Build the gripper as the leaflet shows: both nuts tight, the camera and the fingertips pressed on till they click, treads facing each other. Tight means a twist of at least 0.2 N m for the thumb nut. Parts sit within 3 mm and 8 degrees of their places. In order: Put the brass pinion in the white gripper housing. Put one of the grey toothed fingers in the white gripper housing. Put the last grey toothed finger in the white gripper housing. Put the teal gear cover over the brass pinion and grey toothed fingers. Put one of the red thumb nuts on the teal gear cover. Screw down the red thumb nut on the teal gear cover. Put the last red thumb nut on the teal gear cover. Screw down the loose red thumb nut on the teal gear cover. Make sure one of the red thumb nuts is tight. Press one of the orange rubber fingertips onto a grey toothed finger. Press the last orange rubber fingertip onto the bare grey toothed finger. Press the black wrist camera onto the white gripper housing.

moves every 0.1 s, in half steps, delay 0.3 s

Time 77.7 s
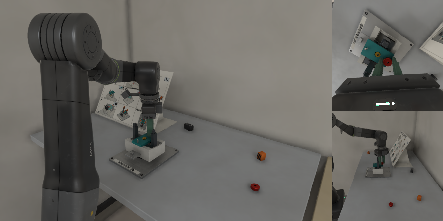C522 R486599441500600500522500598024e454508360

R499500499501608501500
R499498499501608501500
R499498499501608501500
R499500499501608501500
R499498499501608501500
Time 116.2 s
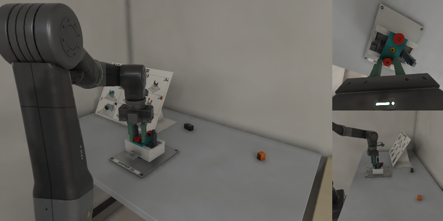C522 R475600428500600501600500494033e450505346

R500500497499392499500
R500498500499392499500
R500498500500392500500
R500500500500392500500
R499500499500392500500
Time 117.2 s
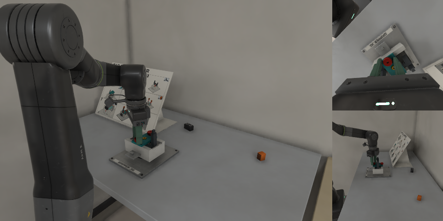C522 R475599428500600500456500590033e450506346

R501498499501438501500
R501498499500480500500
hold
R499500499500500500481
hold
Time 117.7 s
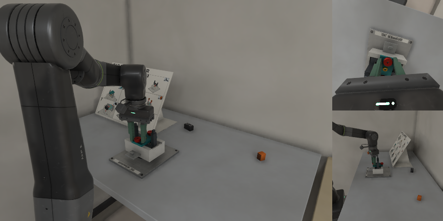C522 R475599428500600500405500531033e450506346

hold
hold
hold
hold
R501500499500508500500
R501500499500546500500
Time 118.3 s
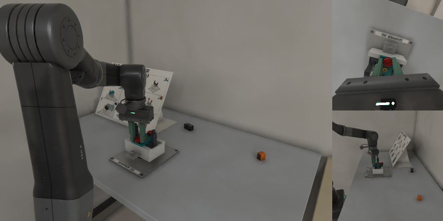C522 R475599428500600500405500531025e450506346

R501500499501588499500
R501500499501606499500
R501500499500608500500
R501500499501608501500
R501500499501610501500
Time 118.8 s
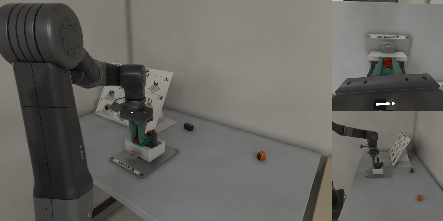C522 R475600428500600500421500561025e450506346

R501500499500610500500
R501500499500608500500
R501500499501608499500
R501500499501610499500
R501500499503610500500
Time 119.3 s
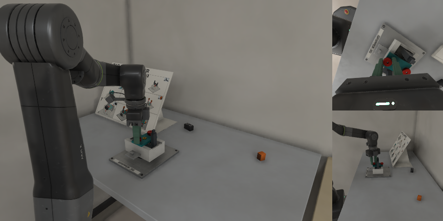C522 R475600428500600500524500597025e450506346

R503500497503608500500
R503500497500608500500
R501500499500608500500
R500500497500608500500
R500500497500608500500
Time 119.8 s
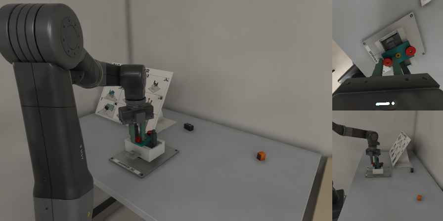C522 R475600428500600500592500538025e450506346

R500500497500608500500
R500500497500608500500
R500500497500608500500
R500500497503608500500
R500500497503608500500
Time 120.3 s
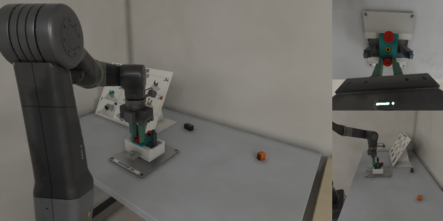C522 R475600428500600500580500439025e450506346

R500500497501608501500
R500500497501610501500
R501500499501610501500
R500500500501608501500
R500500500501608499500
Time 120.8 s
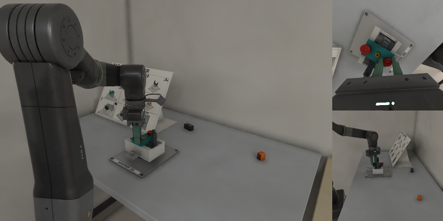C522 R475600428501600500488500401025e450506346

R500500500501608499500
R500498500501600499514
R501498499501562499508
hold
hold
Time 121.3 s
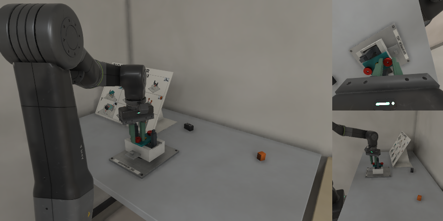C522 R475600428500600500408500461025e450506346

R500500500500500500500
hold
hold
hold
R499500499500454500500
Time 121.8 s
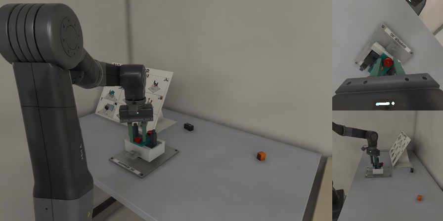C522 R475600428501600500401501488033e450506346

R499500499500408500500
R500498500500392500500
R501498499500392500500
R501500499500392500500
R499500499500392500500
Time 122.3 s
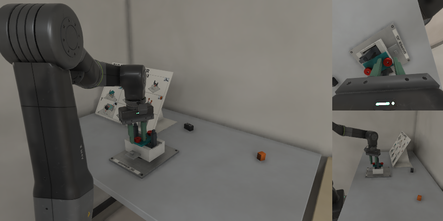C522 R475600428501600500416501446033e450506346

R499500499500392500500
R500500500499392499500
R500498500499392499500
R500498500500392500500
R501500499500392500500
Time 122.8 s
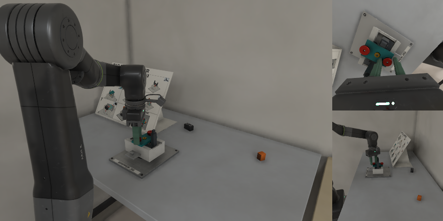C522 R475600428501600500515500401033e450506346

R501500499499392499500
R499500499499392499500
R499500499500392500500
R501498499500392500500
R501498499499392499500
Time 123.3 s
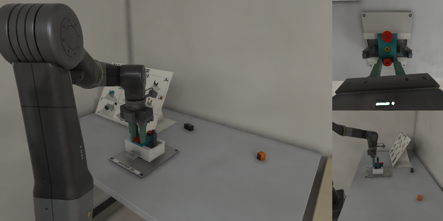C522 R475600428501600500589499454033e450506346

R500500500499392499500
R500500500500392500500
R500498500500392500500
R499498499499392499500
R499500499499392499500
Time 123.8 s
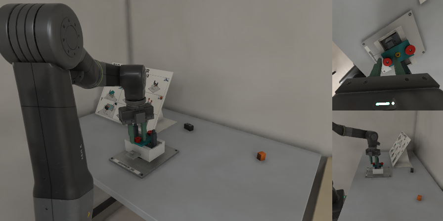C522 R475600428501600500585499553033e450506346

R501500499500392500500
R501500499500392500500
R499500499500392500500
R499500499500390500500
R500498500500390500500
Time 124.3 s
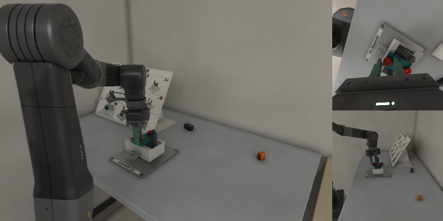C522 R475600428501600500486500599033e450506346

R501498499499392499500
R501500499499400499500
R500500500500438500500
hold
hold
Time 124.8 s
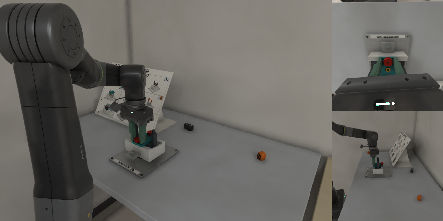C522 R475600428501600500412501547033e450506346

R500498497500500500480
hold
hold
R500500500
hold
hold
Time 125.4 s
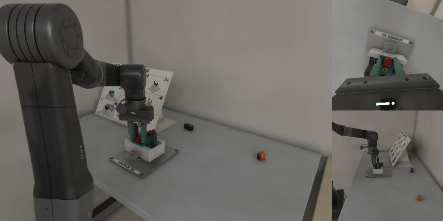C522 R475600428501600500405501531033e450506346

R501500499500508500500
R501500499500546500500
R501500499500588500500
R501500499500606500500
R501500499500610500500
R501500499501610499500
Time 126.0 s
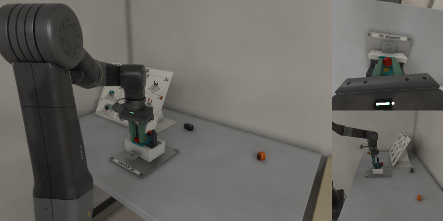C522 R475600428500600500415500553025e450506346

R501500499503610500500
R501500499501610501500
R501500499501610501500
R501500499500610500500
R501500499500610500500
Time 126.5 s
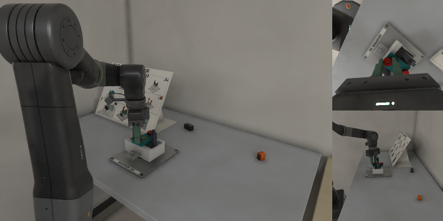C522 R475600428500600500513500599025e450506346

R501500499501608499500
R501500499501608499500
R501500499501608499500
R501500499501608499500
R501500499501608499500
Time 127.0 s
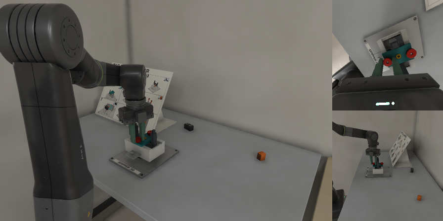C522 R475600428500600500592500538025e450506346

R500500497501608499500
R500500497501610499500
R500500497500610500500
R500500497501608501500
R500500497501608501500
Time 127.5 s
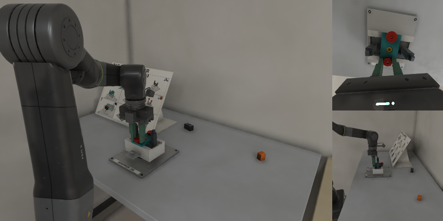C522 R475600428501600500585500448025e450506346

R500500497501608501500
R500500497501608501500
R500500497503608500500
R501500499503608500500
R500500500503608500500
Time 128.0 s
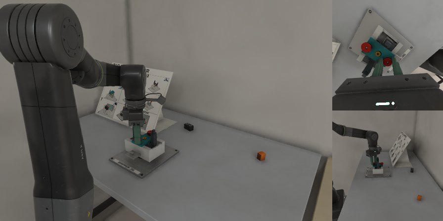C522 R475600428500600500498500400025e450506346

R500500500500610500500
R500500500500610500500
R501500499501602499500
R501500499501564499500
R500500500500524500500
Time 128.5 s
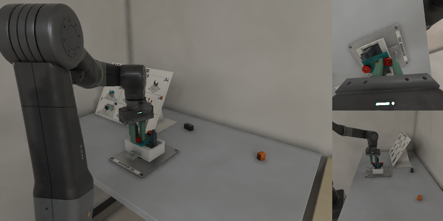C522 R475600428500600500413500451025e450506346

hold
hold
R500500500501504499515
R500500500501504499510
hold
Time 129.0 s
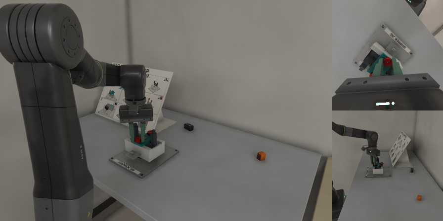C522 R475600428500600500401500487025e450506346

hold
R501500499500500500500
hold
hold
hold
hold
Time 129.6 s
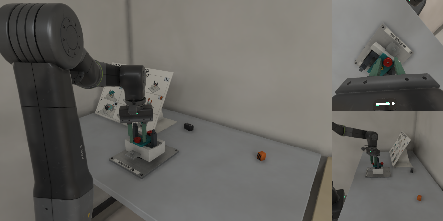C522 R475600428501600500401501488035e450506346

hold
R500496500500454500500
R500494500500408500500
R499496499500394500500
R500496497500392500500
R501496499500390500500
R500496500499392499500
R499496499499392499500
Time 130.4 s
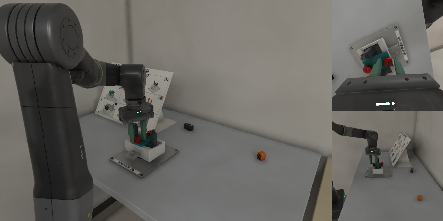C522 R475599428501600501422501438035e450505346

R499494499499392501500
R501494499499392501500
R501496499499392499500
R500496500500392500500
R500494500500400500500
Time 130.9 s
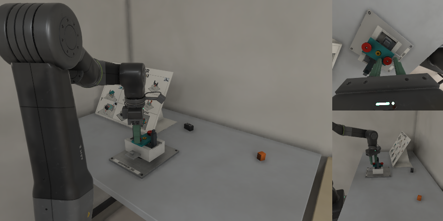C522 R475598428500600501515500401035e450505345

R500478500500438500500
R503462503500476500500
R519456521500484500500
R533460540500476500500
R540486550500472500500
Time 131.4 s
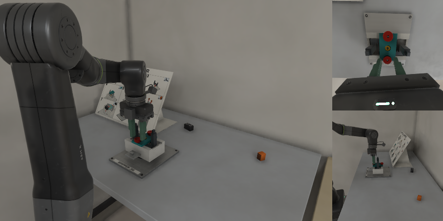C522 R475595428500600500586500450035e450505344

R537514550500474500500
R528538537500478500500
R516550521500484500500
R507544507500490500500
R503530500
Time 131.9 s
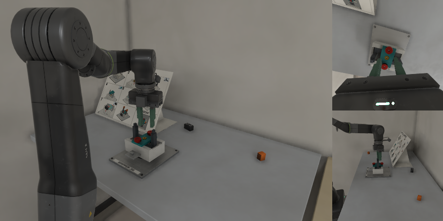C522 R483590439500600500595500470035e453507354

R500514497501498499500
hold
hold
R499498499500500500479
hold
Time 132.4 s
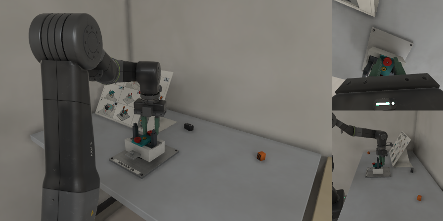C522 R486600441500600500598500478035e454509361

hold
hold
hold
hold
hold
hold
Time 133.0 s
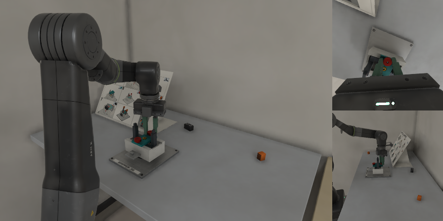C522 R486599441500600500598500479024e454509360

R500500500500546500500
R500500500500592500500
R500500497500610500500
R500500497500610500500
R499498499501610501500
R499498499501610501500
R499498499500610500500
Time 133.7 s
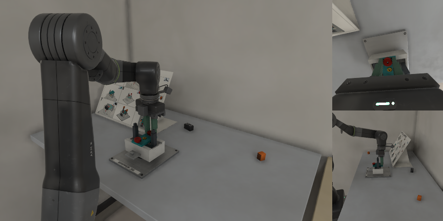C522 R486600441500600500565500424026e454509361

R500498500500604500500
R500500500500564500500
R500500500500522500500
hold
hold
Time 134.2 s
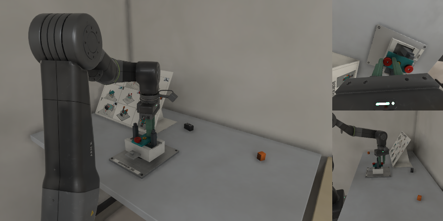C522 R486600441500600500475500403025e454509361

R500500500500504500514
R500500500500504500510
hold
hold
hold
hold
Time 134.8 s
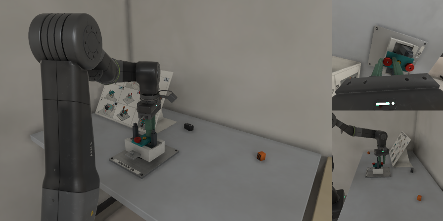C522 R486600441500600500471500404037e454509361

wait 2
R503474497501498499500
R513450496500496497500
R547446493498490491500
R583458490497484484510
R601476490497480481500
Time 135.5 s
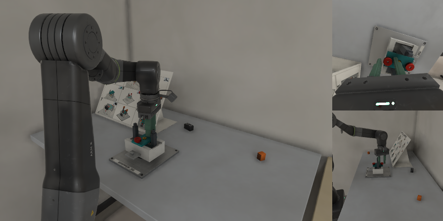C522 R486598442500600500470500405034e454508360

R608490489497478481500
R610498488497478481500
R610504488498480480500
R610508488500480479500
R610510488500478479500
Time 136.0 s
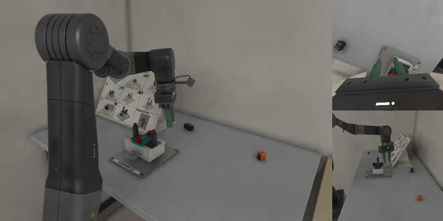C522 R508588439513599498485500401034e458509361

R607514488500478479500
R605516489503478479500
R605518489503478479500
R607520488503480479500
R605524489504480480500
